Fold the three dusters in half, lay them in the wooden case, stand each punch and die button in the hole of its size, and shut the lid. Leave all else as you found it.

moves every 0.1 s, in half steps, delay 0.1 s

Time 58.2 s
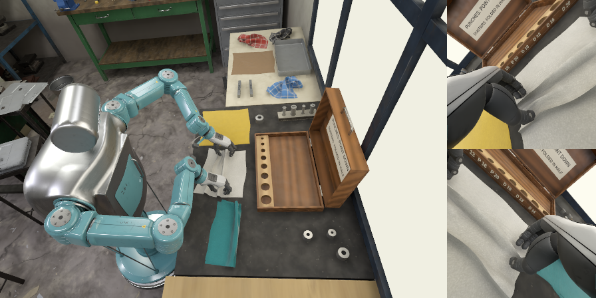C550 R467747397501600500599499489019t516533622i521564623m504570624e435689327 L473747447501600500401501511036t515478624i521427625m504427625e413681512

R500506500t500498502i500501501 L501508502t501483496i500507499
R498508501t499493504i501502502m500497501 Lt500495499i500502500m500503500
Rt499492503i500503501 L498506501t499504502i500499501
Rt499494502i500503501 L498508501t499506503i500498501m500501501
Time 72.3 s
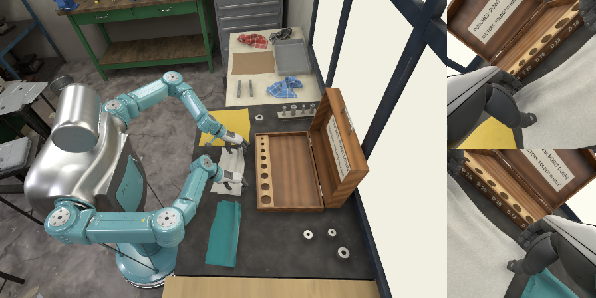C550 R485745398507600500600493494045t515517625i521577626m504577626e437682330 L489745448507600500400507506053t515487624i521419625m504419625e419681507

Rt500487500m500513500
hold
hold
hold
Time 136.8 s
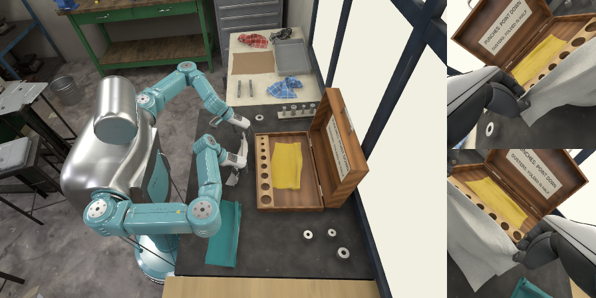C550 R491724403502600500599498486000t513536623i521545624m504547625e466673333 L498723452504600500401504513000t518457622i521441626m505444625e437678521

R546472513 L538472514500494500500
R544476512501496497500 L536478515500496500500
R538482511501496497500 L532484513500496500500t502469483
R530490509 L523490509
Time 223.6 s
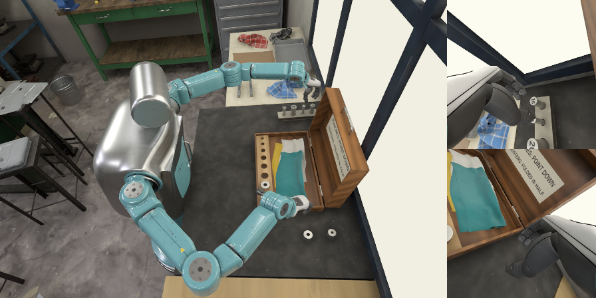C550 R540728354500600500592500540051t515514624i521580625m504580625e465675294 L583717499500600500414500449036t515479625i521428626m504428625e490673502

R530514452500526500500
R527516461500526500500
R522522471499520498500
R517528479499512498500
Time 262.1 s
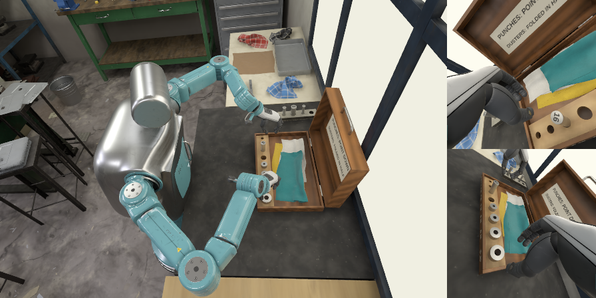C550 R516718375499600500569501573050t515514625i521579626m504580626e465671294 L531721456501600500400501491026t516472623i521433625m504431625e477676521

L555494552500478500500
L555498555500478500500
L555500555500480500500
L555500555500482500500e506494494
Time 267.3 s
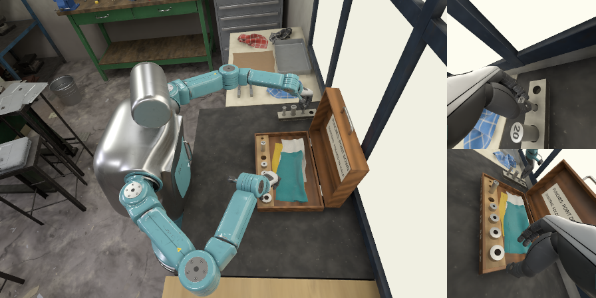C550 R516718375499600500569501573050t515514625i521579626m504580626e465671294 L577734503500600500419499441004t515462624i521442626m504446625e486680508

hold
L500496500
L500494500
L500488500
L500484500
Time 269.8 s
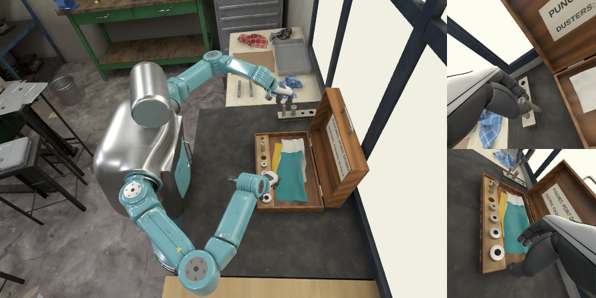C550 R516718375499600500569501573050t515514625i521579626m504580626e465671294 L546713483501600500403501474003t515463624i521442626m504446625e469673528

L434518457498524501500
L437520458498524501500
L441524460498522501500e483502511
L444526462500522500500e485502510
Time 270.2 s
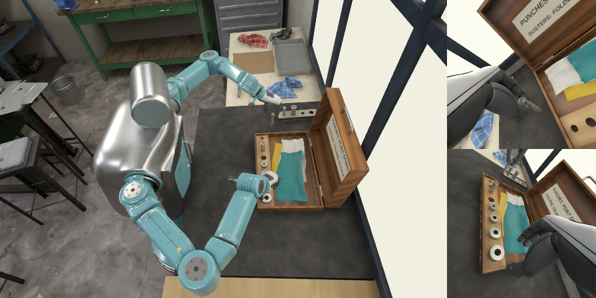C550 R516718375499600500569501573050t515514625i521579626m504580626e465671294 L532717474501600500400501491003t515463624i521442626m504446625e464674532

L453530468500518500500e488506508
L462534475499514503500
L473532484499510503500
L482524488
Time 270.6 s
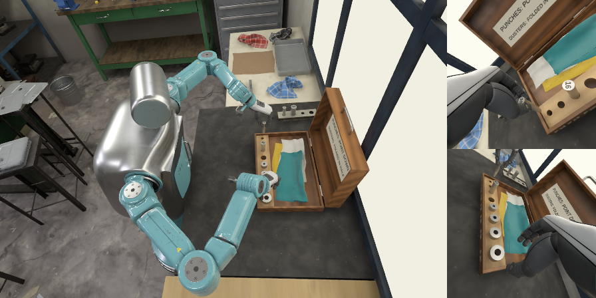C550 R516718375499600500569501573050t515514625i521579626m504580626e465671294 L522723467501600500400501504003t515463624i521442626m504446625e462675534

L491512494500502500500
hold
L500500500
hold
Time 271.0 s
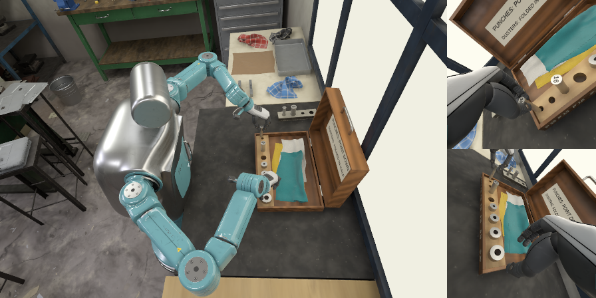C550 R516718375499600500569501573050t515514625i521579626m504580626e465671294 L519726466500600500400500507003t515463624i521442626m504446625e462677534

hold
L502500499499500496500
L503502498500500488500
L503502498500500488500
L502502499
L499504498
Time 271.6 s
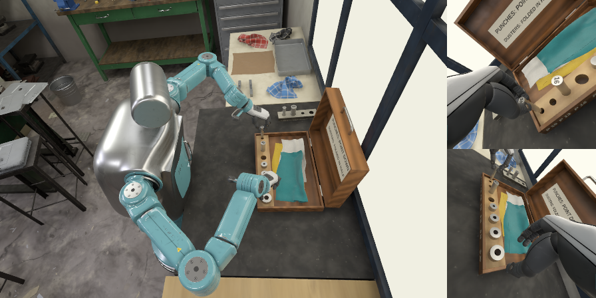C550 R516718375499600500569501573050t515514625i521579626m504580626e465671294 L520727466506600500400506507003t515463624i521442626m504446625e461677534

L499506498
L500508500
L500508500
L500508500
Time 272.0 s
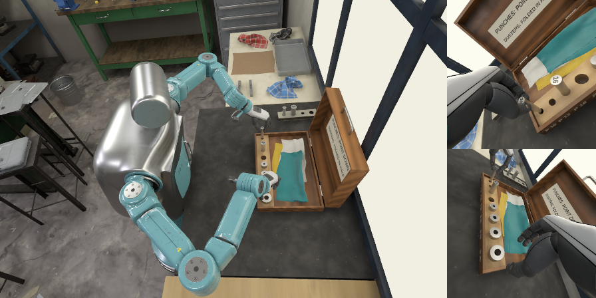C550 R516718375499600500569501573050t515514625i521579626m504580626e465671294 L520728465506600500400506507003t515463624i521442626m504446625e461678534

L500508500
L500508500
L500508500
L500508500
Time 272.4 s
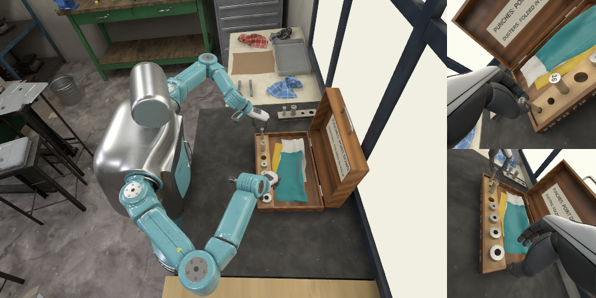C550 R516718375499600500569501573050t515514625i521579626m504580626e465671294 L520730465506600500400506507003t515463624i521442626m504446625e461679534

L500508500
L500508500
L500508500
L500508500
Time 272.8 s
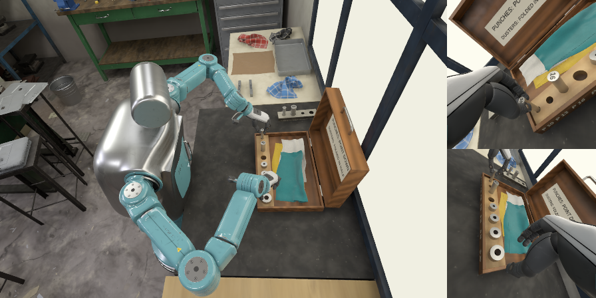C550 R516718375499600500569501573050t515514625i521579626m504580626e465671294 L520731465506600500400506507003t515463624i521442626m504446625e461679534

L500508500i500512495m500503499
L500506500
hold
L500502500
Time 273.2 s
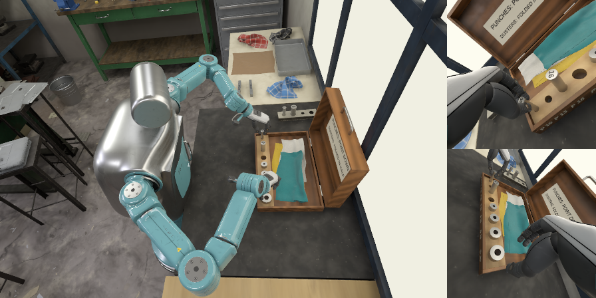C550 R516718375499600500569501573050t515514625i521579626m504580626e465671294 L520733465506600500400506507003t515463624i522443625m504446625e461680534

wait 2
Lt500493498i499505498m500502499
Lt500501500i500501500m500501500
Li500499500m500499500
Lt500501500i500499500m500498500
Lt500501500i500498500m500497500
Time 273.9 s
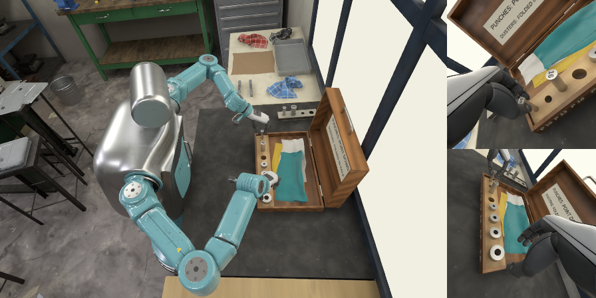C550 R516718375499600500569501573050t515514625i521579626m504580626e465671294 L520733465506600500400506507005t515464624i522442625m504446625e461680534

Lt500502500i500497500m500496500
Lt500509500i500491500m500488500
Lt500511500i499489500m500487500
Lt500508500i499493500
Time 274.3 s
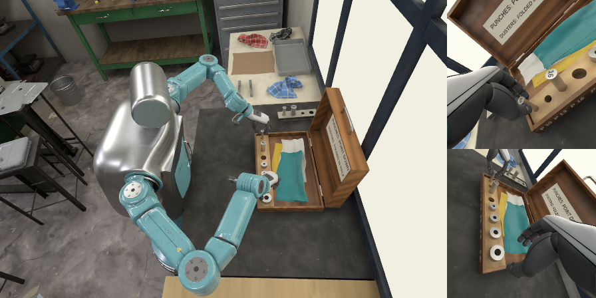C550 R516718375499600500569501573050t515514625i521579626m504580626e465671294 L520733465506600500400506507013t515467624i522438625m504440625e461680534

hold
hold
hold
L500498500m501500500
L500494500
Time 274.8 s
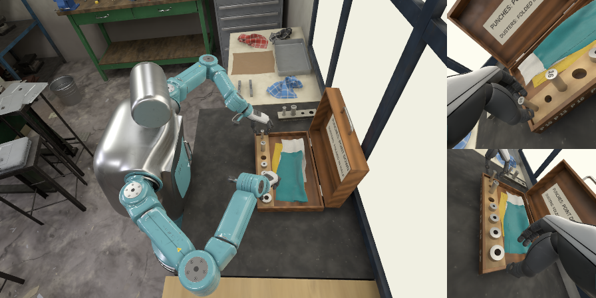C550 R516718375499600500569501573050t515514625i521579626m504580626e465671294 L520733465506600500400506507030t515475624i521431625m504430625e461680534

L500486500
L500476500
L500466500
L500458500
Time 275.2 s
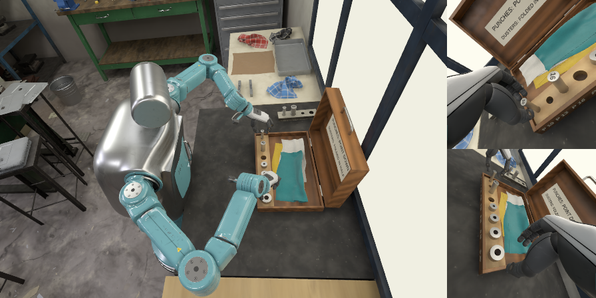C550 R516718375499600500569501573050t515514625i521579626m504580626e465671294 L520730465506600500400506507030t514476624i521431625m505430625e461679534

L500464500
L500482500
L500496500
hold
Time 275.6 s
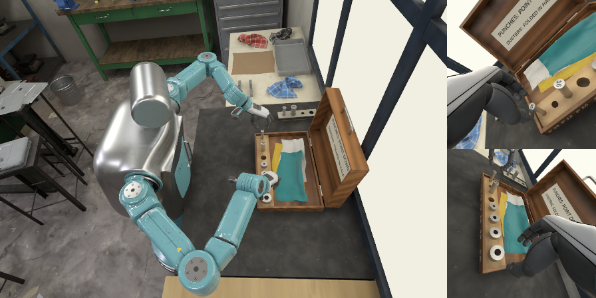C550 R516718375499600500569501573050t515514625i521579626m504580626e465671294 L520724465506600500400506507030t514476624i521431625m505430625e461677534

hold
L506498506500496500500t501506500i500494500m500495500
L515494512499492503500t501507500i500493500m500494500
L525490520499488503500
L535488528499484503500t500503500
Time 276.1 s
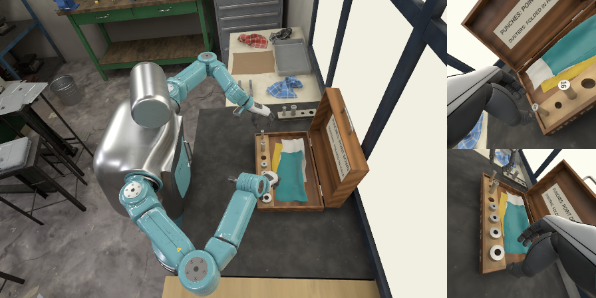C550 R516718375499600500569501573050t515514625i521579626m504580626e465671294 L522723467505600499400505503040t515481624i521425625m504425625e461677534

L542486535499480503500e510490493
L547486539501476504500e513486494
L549490542499474506500
L551492541499474506500
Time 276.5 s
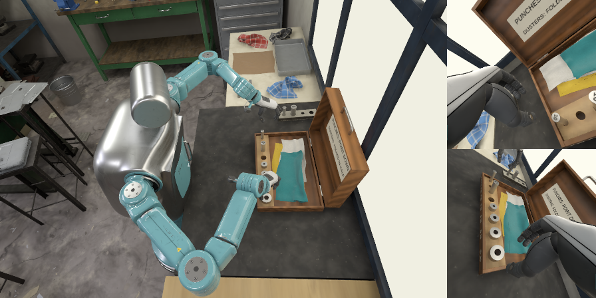C550 R516718375499600500569501573050t515514625i521579626m504580626e465671294 L531720474502600500401502488043t515482624i521424625m504424625e463675533

L552496543501474504500
L553498544501476502500
L556502545500476500500
L556504545502474499500
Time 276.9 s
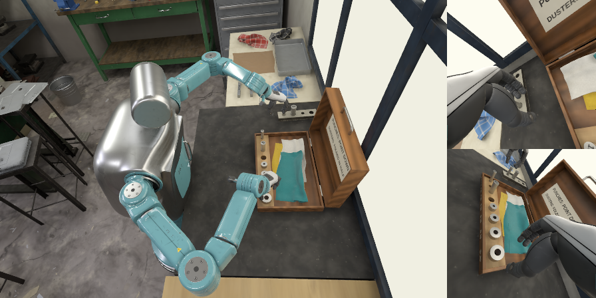C550 R516718375499600500569501573050t515514625i521579626m504580626e465671294 L542719484499600499405499470043t515482624i521424625m504424625e467674530

L556506545502474499500
L557506544502474499500
L556508545499474498500
L553510544501476497500
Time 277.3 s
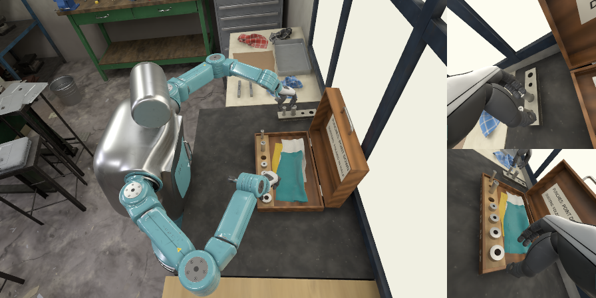C550 R516718375499600500569501573050t515514625i521579626m504580626e465671294 L554721493499600500412499452043t515482624i521424625m504424625e472675526

L545516540502482499500
L535522532502490499500
L524524525500494500500e510502489
L516520518
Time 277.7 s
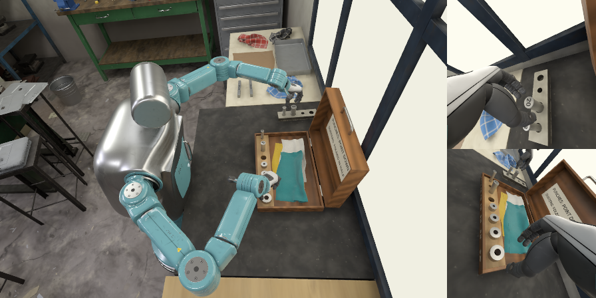C550 R516718375499600500569501573050t515514625i521579626m504580626e465671294 L563724501500600500418500442043t515482624i521424625m504424625e477677521

L508510509
L502504503502500499500
hold
hold
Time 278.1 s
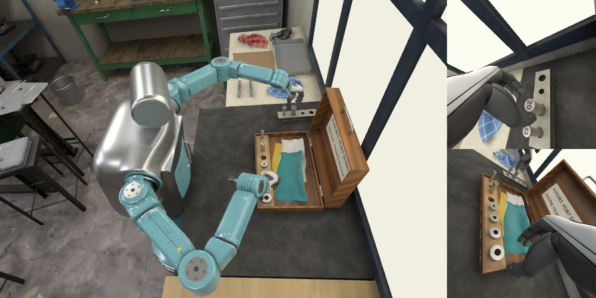C550 R516718375499600500569501573050t515514625i521579626m504580626e465671294 L564726503500600500419500441043t515482624i521424625m504424625e478677520

L502506499500498500500
L503514501
L503524501
L501526502
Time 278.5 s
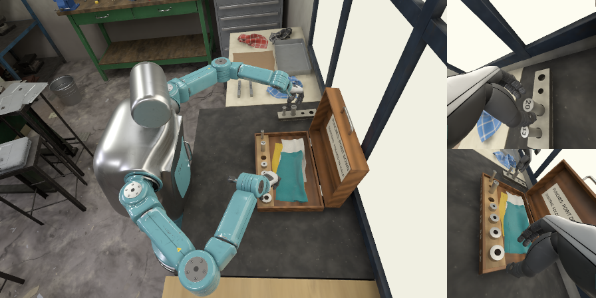C550 R516718375499600500569501573050t515514625i521579626m504580626e465671294 L565728503500600500419500441043t515482624i521424625m504424625e478677520

L500522500
L500518500
L500514500
L500508500
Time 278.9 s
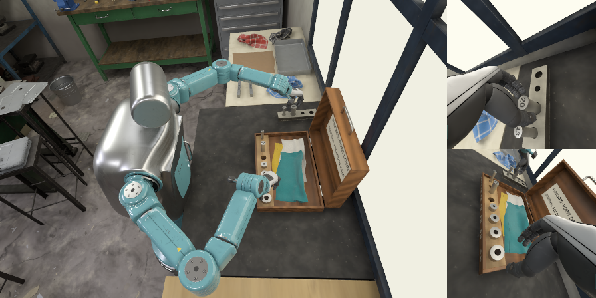C550 R516718375499600500569501573050t515514625i521579626m504580626e465671294 L565733503500600500419500441043t515482624i521424625m504424625e478680519

L500504500
hold
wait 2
Lt500494500i500505500m500505500
hold
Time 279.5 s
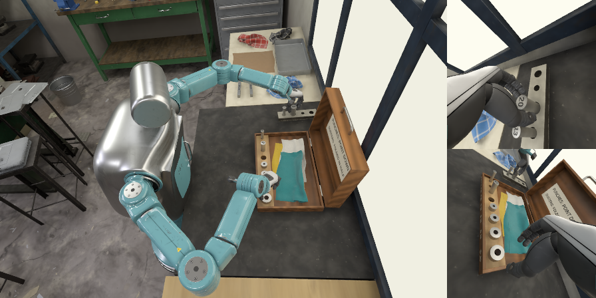C550 R516718375499600500569501573050t515514625i521579626m504580626e465671294 L565734503500600500419500441043t515482624i521424625m504424625e478680519

Li500505500m500505500
Lt500496500i500505500m500505500
Lt500496500i500505500m500505500
Lt500496500i500505500m500505500
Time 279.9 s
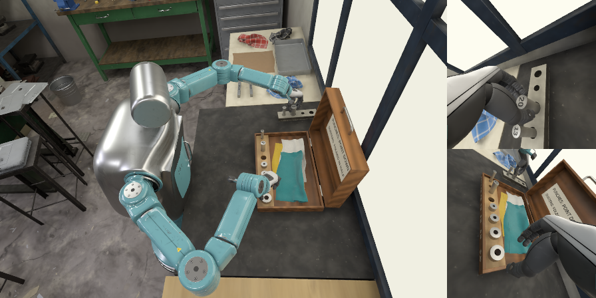C550 R516718375499600500569501573050t515514625i521579626m504580626e465671294 L565734503500600500419500441031t515476624i521430625m505430625e478680519

Lt500496500i500505500m500505500
Lt500496500i500505500m500505500
Lt500496500i500506500m500505500
Lt500499500i500501500m500501500
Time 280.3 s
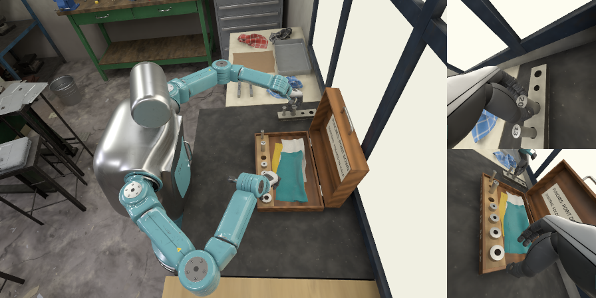C550 R516718375499600500569501573050t515514625i521579626m504580626e465671294 L565734503500600500419500441021t516472624i521436626m505436626e478680519

Lt500492498i499505498m500502498
Lt501484495i499509496m500504497
Lt502480493i499512495m500506497
hold
